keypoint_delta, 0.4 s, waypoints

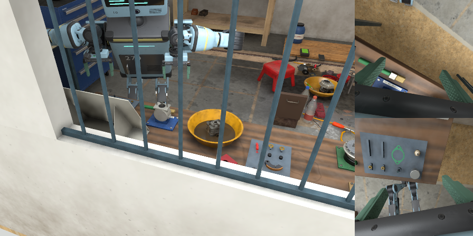R -398 680 1295, 0 100 0, -100 0 0, 110. L -11 706 1308, 0 100 0, 100 0 0, 110. Base. Camera 846, -1 60 80, 100 1 0

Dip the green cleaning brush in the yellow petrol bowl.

R500500500 L500500500 B501464500
